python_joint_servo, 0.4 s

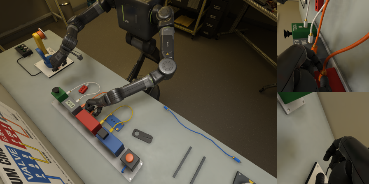R joints 62 32 -62 94 20 -93 32, 572 -224 105, 5 -50 -87, 100 9 0, 16, tips 17 25 107, 17 68 108, 6 43 74, -10 40 66, -21 39 60. L joints 66 38 -76 67 106 -30 -100, 659 179 46, 72 -1 -70, 2 100 0, 3, tips 20 -34 105, 19 -59 108, 6 -45 63, -10 -42 56, -22 -41 51. Torso joints 329. Base. Camera 757 630 796, -44 -37 -82, -63 77 -1
right.servo_j([1.077, 0.551, -1.089, 1.645, 0.347, -1.619, 0.566])
right.gripper.move(0.016)
right.move_thumb(0.017, 0.025, 0.107)
right.move_index(0.017, 0.068, 0.108)
right.move_middle(0.006, 0.043, 0.074)
right.move_ring(-0.010, 0.040, 0.066)
right.move_little(-0.021, 0.039, 0.060)
left.servo_j([1.151, 0.662, -1.330, 1.169, 1.852, -0.529, -1.752])
left.gripper.move(0.003)
left.move_thumb(0.020, -0.034, 0.105)
left.move_index(0.019, -0.059, 0.108)
left.move_middle(0.006, -0.045, 0.063)
left.move_ring(-0.010, -0.042, 0.056)
left.move_little(-0.022, -0.041, 0.051)
torso.move(0.329)
base.move(0.000, 0.000, 0.000)

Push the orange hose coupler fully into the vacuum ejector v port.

right.servo_j([1.078, 0.549, -1.090, 1.640, 0.348, -1.617, 0.565])
right.move_ring(-0.010, 0.040, 0.065)
left.servo_j([1.151, 0.635, -1.308, 1.110, 1.871, -0.544, -1.795])
left.gripper.move(0.000)
left.move_thumb(0.020, -0.056, 0.093)
left.move_index(0.024, -0.036, 0.091)
left.move_middle(0.006, -0.044, 0.063)
left.move_ring(-0.011, -0.042, 0.056)
left.move_little(-0.021, -0.040, 0.052)
